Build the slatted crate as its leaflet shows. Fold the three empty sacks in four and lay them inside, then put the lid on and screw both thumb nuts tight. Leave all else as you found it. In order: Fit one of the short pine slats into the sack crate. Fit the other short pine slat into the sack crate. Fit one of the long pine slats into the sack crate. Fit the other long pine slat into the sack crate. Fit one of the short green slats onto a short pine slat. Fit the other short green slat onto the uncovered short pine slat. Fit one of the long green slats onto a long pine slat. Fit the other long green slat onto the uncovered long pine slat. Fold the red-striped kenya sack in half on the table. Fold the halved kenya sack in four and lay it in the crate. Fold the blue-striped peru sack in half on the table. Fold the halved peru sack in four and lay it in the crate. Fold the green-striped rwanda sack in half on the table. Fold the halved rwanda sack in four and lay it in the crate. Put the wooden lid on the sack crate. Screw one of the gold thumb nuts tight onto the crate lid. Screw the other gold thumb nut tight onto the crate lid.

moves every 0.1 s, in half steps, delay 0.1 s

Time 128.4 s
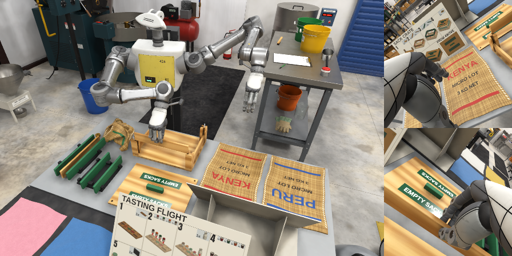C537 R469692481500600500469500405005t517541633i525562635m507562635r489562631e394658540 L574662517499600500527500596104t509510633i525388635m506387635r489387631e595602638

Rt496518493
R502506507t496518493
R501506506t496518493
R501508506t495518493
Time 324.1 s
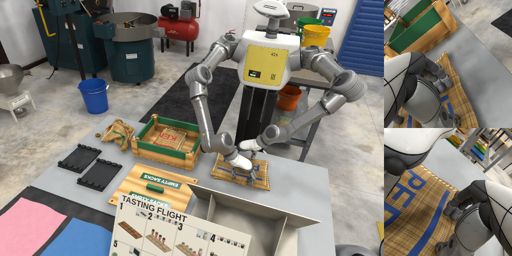C537 R566725452501600499596499473049t513518634i524584635m506583635r488584631e513632526 L573725484498600500596502473050t513482634i525417636m506416635r488416632e661615477

hold
Rt500502500i500498500m500499500r500498500 Lt500498500i500502500m500501501r500502500
Rt501505500i500495500m500495500r500495500 Lt501495500i500505500m500504500r500505500
Ri500494500r500495500 Li500505500m500505500r500505500
Ri500494500m500495500r500495500 Lt501495500i500505500m500506500r500506500
Rt501505500i500494500m500495500r500495500 Lt501495500i500506500m500505500r500506500
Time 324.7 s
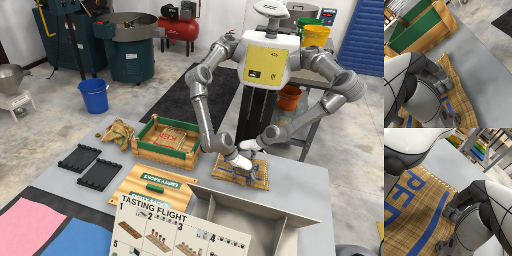C537 R566725452501600499596498473042t514520634i525579636m507579635r488580631e513633526 L573725484498600500596502473044t514480634i525421636m506420635r488421632e661615477

Ri500494500r500495500 Li500506500m500505500r500506500
Rt501505500i500493500m500496501r500495500 Lt501495500i500506500m500505500r500506500
Rt501505500i500493500m500496501r500495500 Lt501495500i500506500m500505500r500506500
Rt501505500i500493499m500495500r500495500 Lt501495500i500506500m500505500r500506500
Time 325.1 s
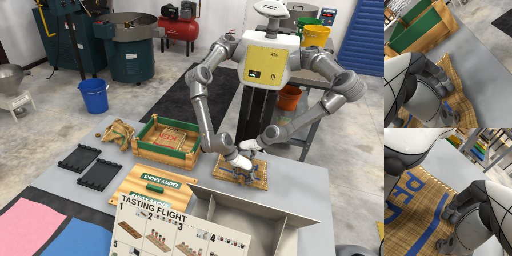C537 R566725452501600499596498473034t514524634i525573636m507574635r489574631e513633526 L573725484498600500596502473034t514477634i525427636m506426635r489428632e661615477

Rt501505500i500492499m500495500r500495500 Lt501495500i500506500m500505500r500506500
Rt501506500i500493500m500495500r500495500 Lt501494500i500507500m500505500r500506500
Rt501506500m500495500r500495500 Lt501494500i500507500m500505500r500506500
Rt501506500i500494500m500495500r500495500 Lt501494500i500507500m500505500r500506500
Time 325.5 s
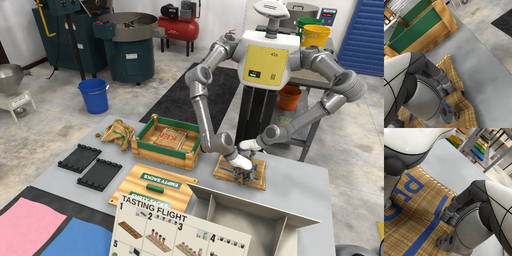C537 R566725452501600499596499473022t515528635i525566636m507567635r489567632e513633526 L573725484498600500596502473023t515472635i525434636m506432635r489436632e661615477

Rt501506500i500492499m500495500r500494500 Lt501493500i500507499m500505500r500506499
Rt501507499i500492499m500495500r500494500 Lt501492499i500508499m500505500r500506499
Rt501508499i499493499m500495500r500494500 Lt501491499i499507499m500505500r500506500
Rt501503499i499493499m500495500r500494500 Lt501496499i499506499m500505500r500505500
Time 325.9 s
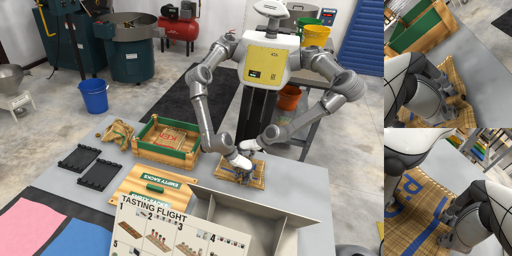C537 R566725452501600499596499473014t515531635i526560636m507562635r489560632e513632526 L573725484498600500596502473014t515469635i526442636m506438635r488442631e661615477

Ri499498499m499495500r500494500 Li499507499m500505500r500506500
Rm499495500r500494500 Lm500506500
Rm500494500 Lm500506500
Rt501504500i500498500m500499500 Lm500506499
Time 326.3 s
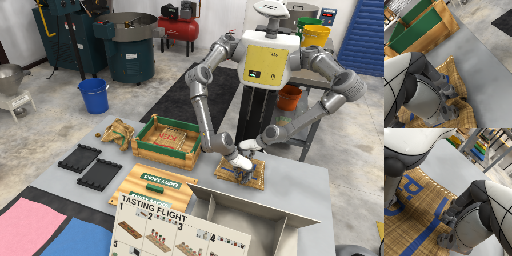C537 R566725452501600499596498473011t515530635i525558636m506558636r489553632e513632526 L573725484498600500596502473010t515470635i525446636m506443636r488447632e661615477

Rt502521494i498489496m500495497r500499499 Lt502486497i498505498m500503498
Rt505538485i496479491m499490494 Lt504467489i496515493m499507495
Rt507549475i494473486m499485492 Lt506453478i494523488m499512493
R499506502t506546476r500499500 Lt507450474i492525486m499514492
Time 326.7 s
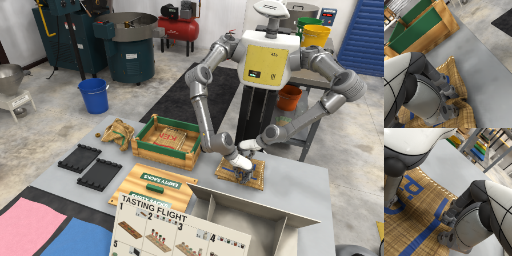C537 R566725452501600499596498473007t516534634i524556635m507557635r488552631e513633526 L573725484498600500596502473007t515469635i526447635m506445635r488448632e661615477

Rt506546475i495474486 Lt507452474i491524487
Rt507547475i494473486m496484492 Lt507452475i492526486
Rt507547475i493473486 Lt507452475m500514493
Rt507547475i493472486 Lt507452474i492527485m501515492
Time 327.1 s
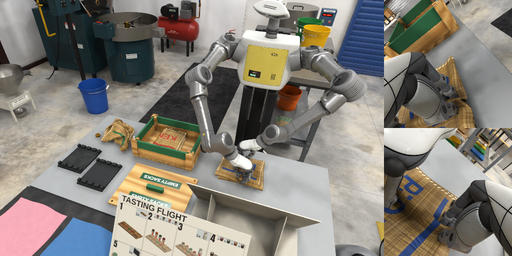C537 R566725452501600499596498473005t516535634i525555635m509557635r488553632e513633526 L573725484498600500596502472004t516466634i525447635m505446635r488447632e661615477

Rt507548475m498482492 Lt507451474
Rt507548475 Lt507451474m499515492
Rt507549474i492473485 Lt507451474
Rt507550474m498482491 Lt507451474
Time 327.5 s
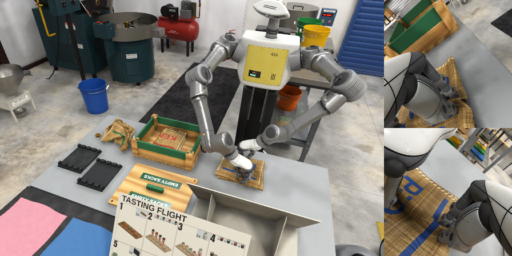C537 R566725452502600499596498473004t516534634i525553636m507557636r488552632e513633526 L573725484498600500596502472003t516466634i525447635m506446635r488447632e661615477

R496502502500500500500t507550474 L502502504t507450474m498516492
R496496502t507550474 L503494502501500498500t507450474
R496484502500502500500t507550473 L503484502501502498500t507450474
R495472504500504500500t507550473m499481490 L502472504500504500500t507450473
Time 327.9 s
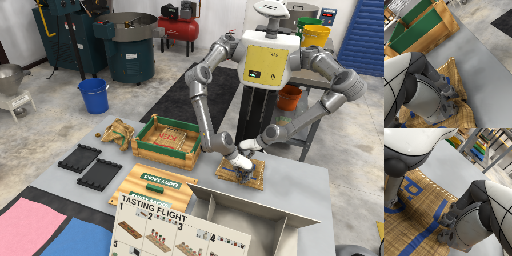C537 R566724452502600500596498472004t516534635i525553636m506557637r488552632e513632526 L573724483498600500596502472003t516465635i525446636m507446636r488447632e661614478

R495464504500504500500t507550473 L504464505500504500500t507450473m498517490
R498460506500504500500t507550473 L504460505500504500500t507450473
R498454506500504500500t507550473 L504458505500504500500t507450473
R496450505500504500500t507550473 L501452506t507450473
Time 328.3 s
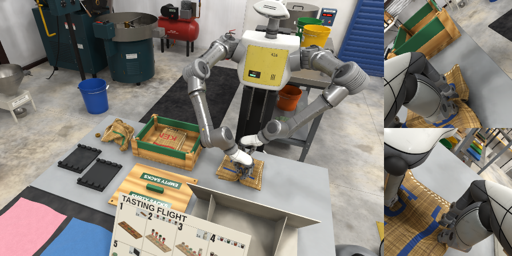C537 R565717453502600500595498469004t516534635i525553636m506557637r488552632e510626527 L574717484498600500595502469003t516465635i525446636m507446636r488447632e661607479

R495442506t507550473 L499444507501502498500t507450473
R494436508t507550473 L498438509t507450473
R495430509t507550473 L497432510t507450473
R495428509t507550473 L497432510t507450473
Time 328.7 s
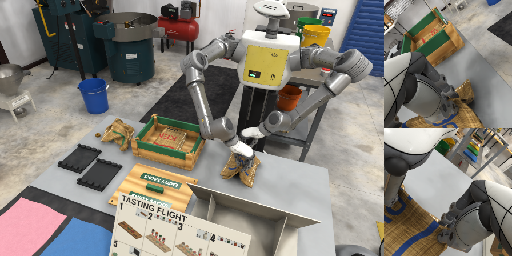C537 R564707454502600499595498468004t516534635i525553636m506557637r488552632e508617529 L573706485498600501595502468003t516465635i525446636m508446636r488447632e659595481

R493430512t507550473 L495434514t507450473
R486434515t507550473 L489436517t507450473
R477440520t507550473 L480442522t507450473
R469444527t507550473 L471446528t507450473
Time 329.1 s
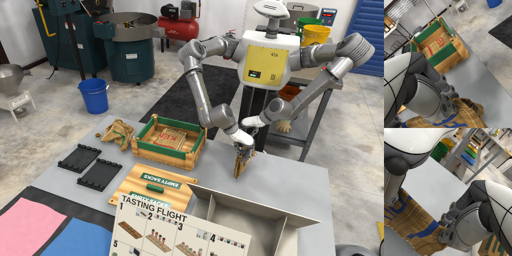C537 R562691456502600499595498468004t516534635i525553636m506557637r488552632e505606532 L572691487498600501595502468003t516465635i525446636m508446636r488447632e658582486

R465448529t507550473 L467450530t507450473
R465452529t507550473 L468454528t507450473
R474464523t507550473 L476466524t507450473
R483476515t507550473 L485478516t507450473
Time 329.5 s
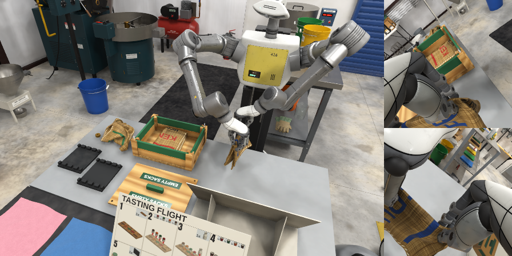C537 R556681462502600499595498468004t516534635i525553636m506557637r488552632e499597539 L565681493499600501595502468003t516465635i525446636m508446636r488447632e653573492

R494488508t507550473 Lt507450473
R499494502t507550473 Lt507450473
Rt507550473 L503500502t507450473
Rt507550473 Lt507450473
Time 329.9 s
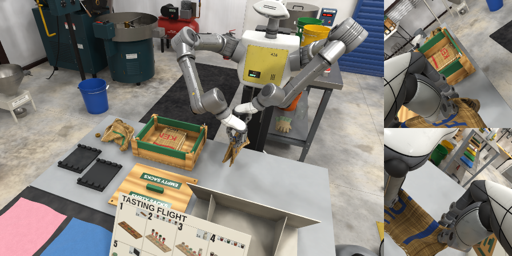C537 R554680463502600500595498468004t516534635i525553636m506557637r488552632e497595541 L563679494498600501595502468003t516465635i525446636m508446636r488447632e651571493

Rt507550473 L502498504t507450473
Rt507550473 Lt507450473
Rt507550473 Lt507450473
Rt507550473 Lt507450473
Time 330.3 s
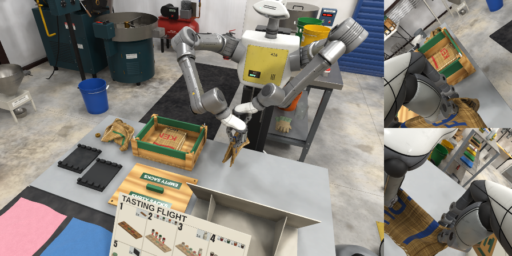C537 R554679463502600500595498468004t516534635i525553636m506557637r488552632e497595541 L563679494498600501595502468003t516465635i525446636m508446636r488447632e651571493

Rt507550473 Lt507450473
Rt507550473 Lt507450473
Rt507550473 Lt507450473
Rt507550473 Lt507450473
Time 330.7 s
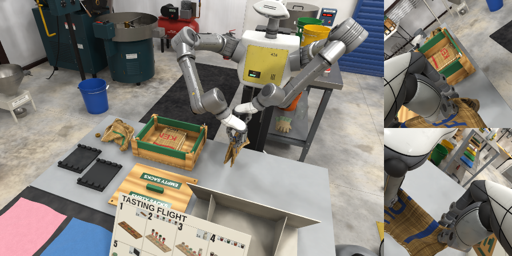C537 R554680463502600500595498468004t516534635i525553636m506557637r488552632e497595541 L563679494498600501595502468003t516465635i525446636m508446636r488447632e651571493

Rt507550473 Lt507450473
Rt507550473 Lt507450473
Rt507550473 Lt507450473
Rt507550473 Lt507450473
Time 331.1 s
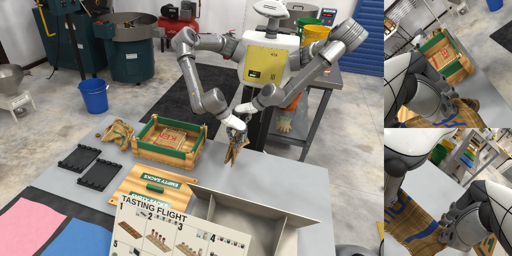C537 R554680463502600500595498468004t516534635i525553636m506557637r488552632e497595541 L563679494498600501595502468003t516465635i525446636m508446636r488447632e651571493

Rt507550473 Lt507450473
Rt507550473 Lt507450473
Rt507550473 Lt507450473
Rt507550473 Lt507450473
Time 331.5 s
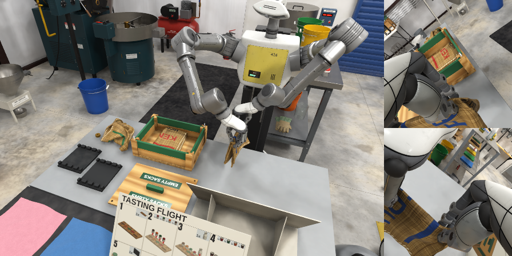C537 R554680463502600500595498468004t516534635i525553636m506557637r488552632e497595541 L563679494498600501595502468003t516465635i525446636m508446636r488447632e651571493

Rt507550473 Lt507450473
Rt507550473 Lt507450473
Rt507550473 Lt507450473
Rt507550473 Lt507450473
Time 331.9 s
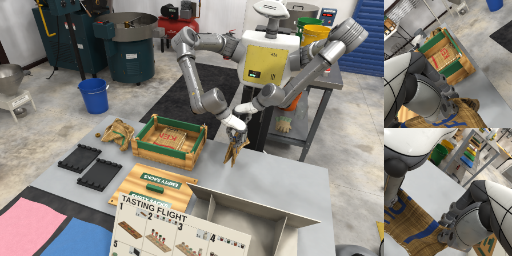C537 R554680463502600500595498468004t516534635i525553636m506557637r488552632e497595541 L563679494498600501595502468003t516465635i525446636m508446636r488447632e651571493

Rt507550473 Lt507450473
Rt507550473 Lt507450473
Rt507550473 Lt507450473 B500493500
Rt507550473 Lt507450473 B500480500
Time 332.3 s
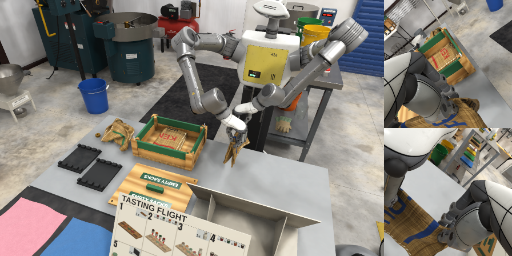C537 R554680463502600500595498468004t516534635i525553636m506557637r488552632e497595541 L563679494498600501595502468003t516465635i525446636m508446636r488447632e651571493

Rt507550473 Lt507450473 B500464501
Rt507550473 L489498507498500499500t507450473 B500452501
Rt507550473 Lt507450473 B499446500
Rt507550473 Lt507450473 B499446500
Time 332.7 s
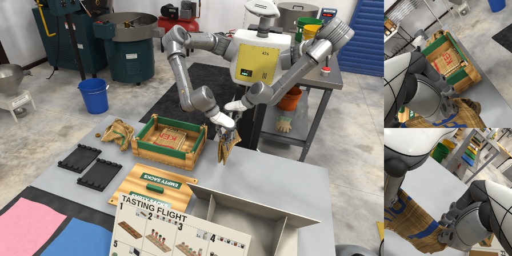C537 R543679467501600500595499468004t516534635i525553636m506557637r488552632e485595545 L552679498498600501595502468003t516465635i526446636m508446636r488447632e639571498

Rt507550473 Lt507450473 B499453500
Rt507550473 Lt507450473 B500465500
Rt507550473 Lt507450473 B500481500
Rt507550473 Lt507450473
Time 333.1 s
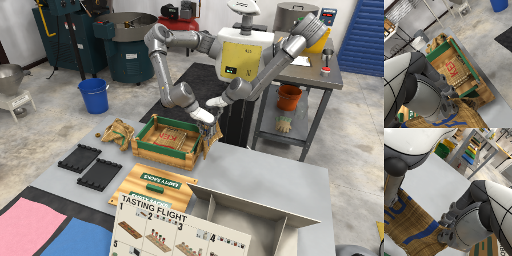C537 R522680475502600499595497468004t516534635i525553636m506557637r488552632e467595552 L531679506499600500595501468003t516465635i526446636m508446636r488447632e621571505

Rt507550473 Lt507450473
Rt507550473 Lt507450473
Rt507550473 Lt507450473
Rt507550473 Lt507450473
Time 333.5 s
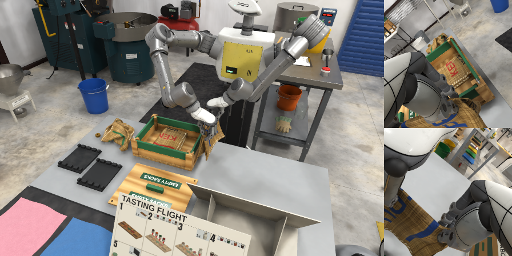C537 R523679474502600500595498468004t516534635i525553636m506557637r488552632e466595552 L532679505498600501595502468003t516465635i526446636m508446636r488447632e620571505

Rt507550473 Lt507450473
Rt507550473 Lt507450473
Rt507550473 Lt507450473
Rt507550473 Lt507450473
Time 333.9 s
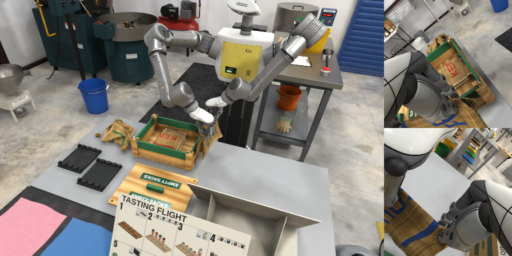C537 R522680475502600500595498468004t516534635i525553636m506557637r488552632e465595553 L531679506498600501595502468003t516465635i526446636m508446636r488447632e619571505

Rt507550473 Lt507450473
Rt507550473 Lt507450473
Rt507550473 Lt507450473
Rt507550473 Lt507450473
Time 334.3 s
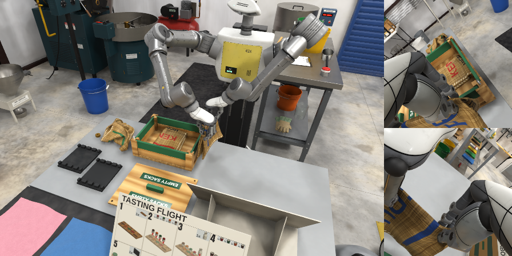C537 R522680475502600500595498468004t516534635i525553636m506557637r488552632e465595553 L531679506498600501595502468003t516465635i526446636m508446636r488447632e620571505

Rt507550473 Lt507450473
Rt507550473 Lt507450473
Rt507550473 Lt507450473
Rt507550473 Lt507450473
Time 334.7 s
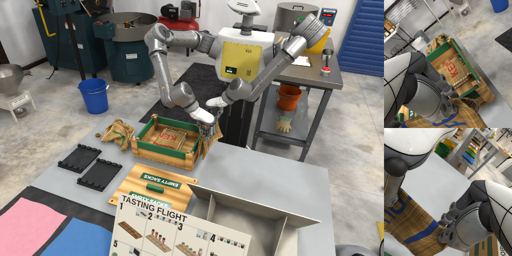C537 R522680475502600500595498468004t516534635i525553636m506557637r488552632e465595553 L531679506498600501595502468003t516465635i526446636m508446636r488447632e620571505

Rt507550473 Lt507450473e501510493
Rt507550473 Lt507450473e511522486
Rt507550473 L502498501t507450473e516528482
Rt507550473 Lt507450473e516530482
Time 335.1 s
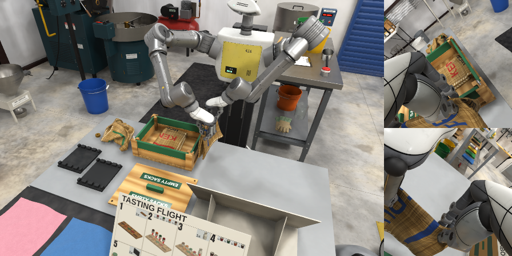C537 R522680475502600500595498468004t516534635i525553636m506557637r488552632e465595553 L531679506498600500595502468003t516465635i526446636m508446636r488447632e621572504

Rt507550473 Lt507450473e515530481
Rt507550473 Lt507450473e516534479
Rt507550473 Lt507450473e517536481
Rt507550473 Lt507450473e517538481
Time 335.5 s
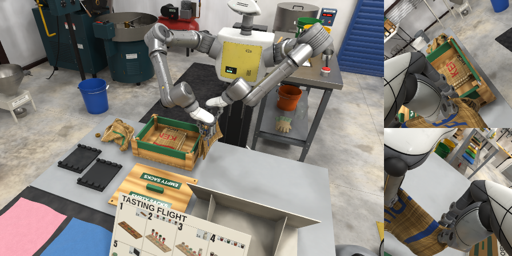C537 R522679475502600500595498468004t516534635i525553636m506557637r488552632e465595553 L531679506498600500595502468003t516465635i526446636m508446636r488447632e625578500

Rt507550473 Lt507450473e519542479
Rt507550473 Lt507450473e520542480
Rt507550473 Lt507450473e520548480
Rt507550473 Lt507450473e522554479
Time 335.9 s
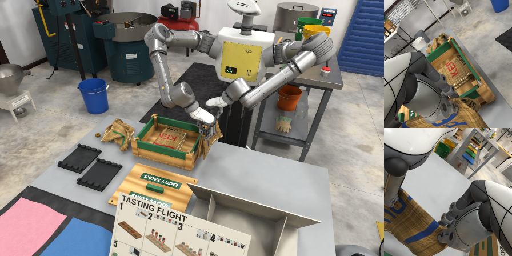C537 R522680475502600500595498468004t516534635i525553636m506557637r488552632e465595553 L531679506498600500595502468003t516465635i526446636m508446636r488447632e629585497

R500498503t507550473 Lt507450473e522558479
R496500505t507550473 L496500505t507450473
R487500507t507550473 L488502509t507450473e491524493
R473502515t507550473i491473485 L475502516t507450473
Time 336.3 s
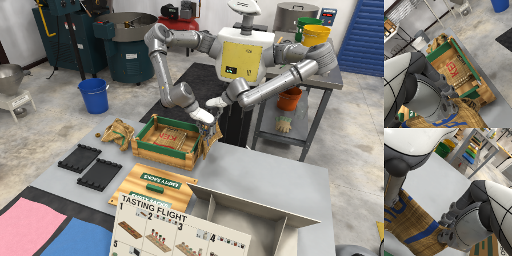C537 R522680475502600500595498468004t516534635i525553636m506557637r488552632e465595553 L531680506498600501595502469003t516465635i526446636m508446636r488447632e633594494

R460504519t507550473 L461504521t507450473
R453506522t507551473 L454506523t507450473
R450508522t507551473 L452508526t507450473
R450508522t508551473i491473485 L452510526t507450473
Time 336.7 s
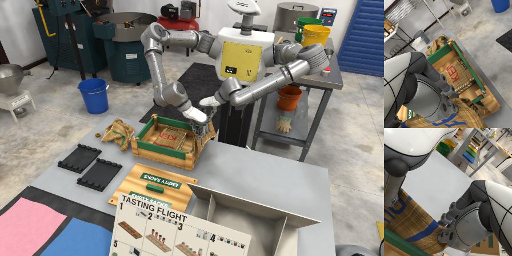C537 R513681479502600499595498468004t516534635i526553635m506557637r488552632e460596557 L522681509499600501595502468003t516465635i526446636m508446636r488447632e625594494

R452508523t508551473m499480490 L452510526t507450473
R452512523500500500500t508551473 L453512524498500499500t507450473
R453516522498500499500t508551473 L453516524498502496500t507450473
R453520522t508551472 L453518524496500495500t507450473
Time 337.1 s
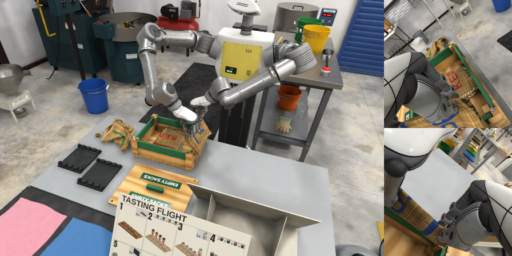C537 R503684483502600499595497468004t516534635i526553636m506556637r488552632e454597562 L512684514500600500595500468003t516465635i526446636m508446636r488447632e613595495

R453520522500500497500t508551472 L454520523496500495500t507450473
R456522521500500497500t508551472 L457522523498500493500t507450473
R458524518498500496500t508551472 L460526522498500493500t507450473
R461530518498500496500t508551472 L464530520496500495500t507450473
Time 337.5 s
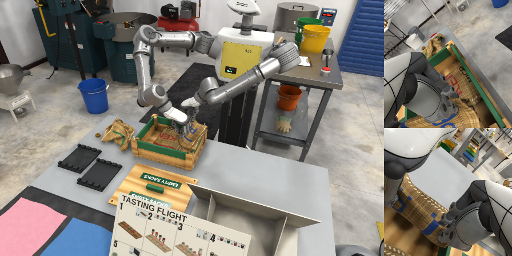C537 R493688487505600498595495468004t516535635i526554636m506557638r488552632e448601568 L502689518505600499595495468003t516465635i525446636m508446636r488447632e600596499

R465536516499500494500t508551472 L467536517496500495500t507450473
R468540516498500493500t508551472 L469540517498500493500t507450473
R469542514498500493500t508551472 L469542517498500493500t507450473
R469542514498500493500t508551472 L469542517496500495500t507450473
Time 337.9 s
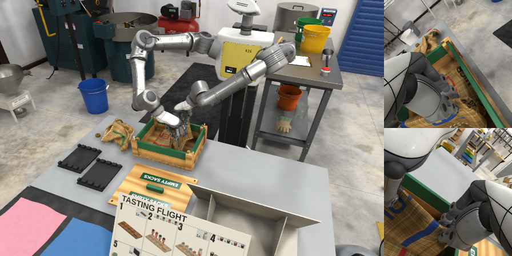C537 R485696490509600497594490468004t516535635i526554636m506557638r488552632e443609572 L495697521510599497594490468003t516465635i525446636m508446636r488447632e588600503

R469540514498500493500t508551472 L471542515496500495500t507450473
R469540514t508551473 L471540515496500495500t507450473
R467540513498500496500t508551472 L471540515496500495500t507450473
R470540512498500496500t508551472 L472540514t507450473
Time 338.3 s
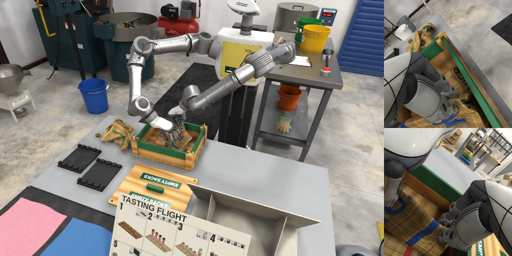C537 R479704493513599496594486468004t516535635i526554636m506557638r488552632e440617575 L489704524514599496594486468003t516465635i525446636m508446636r488447632e578606508

R471538511t508551472 L472538514497500498500t507450473
R478528508498500499500t508551472 L479530511t507450473
R485518506t508551472 L487520507498500499500t507450473
R494508505t508551472 L496510505t507450473
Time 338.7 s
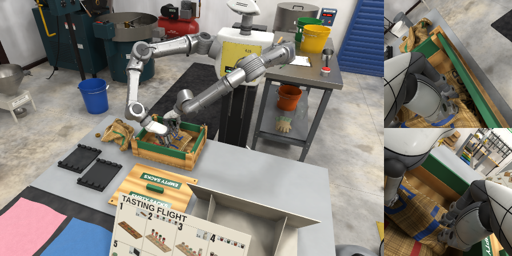C537 R473713495516599494593483468004t516535635i526554636m506557638r488552632e439624577 L482713526516599494593483469003t516465635i525446636m508446636r488447632e571613512

R500502503500500500500t508551472 Lt507450473
Rt508551472 L503500502500500500500t507450473
Rt508551472 Lt507450473
Rt507550474 Lt507450474
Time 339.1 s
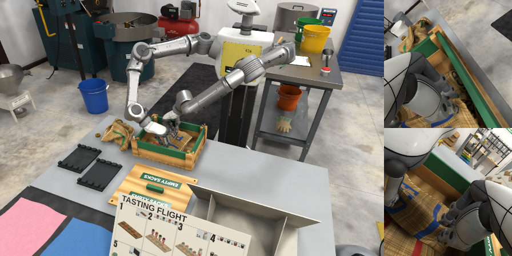C537 R472714495516598494593483468004t516535635i526554636m506557638r488552632e439625577 L482714526516599495593483469003t516465635i525446636m508446636r488447632e570615513

Rt505541481i494481490m499488492r500505500 Lt505460481i495519490m498509494r500496500
R502498501t501514495i499504499m500507497r500520502 Lt501486495i499496499m499489499r500482501
Rt498488499i500525500m500520498r500529500 L503498502t498513499i500475500m499474499r500472500
Rt497480499i501526499m501523498 Lt497520499i500472499
Rt496476500i498525498m500521499r500510498 Lt496524500i499474498m500479499r500489498
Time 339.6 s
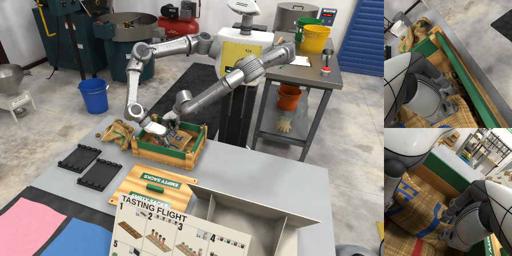C537 R472714495516598494593483468011t516537634i526563636m506566636r488570633e439625577 L482714526516598495593483468012t516463634i525437636m507434636r488431633e570615513

Rt498488500m500510499r500506499 Lt498513500i500489499m500491500r500494499
Rt500498500i498504500m500503500 Lt500502500i500499500m500496500
Ri500498501m500499500
R502496501 Lm500501500
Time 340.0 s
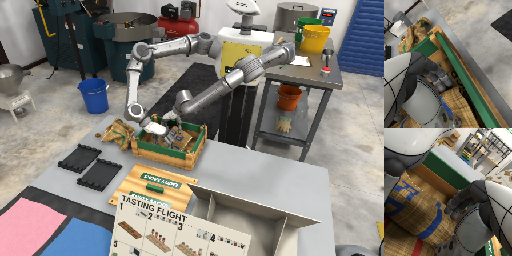C537 R472714495516598494593483468054t513516634i524587634m506585635r488584631e439625577 L482714526516598494593483468054t513485634i525414635m506415635r488417631e570615513

Ri501498500 L502498501
R500496503 L500496503
R500496503i500499500 L500496503
R500496503
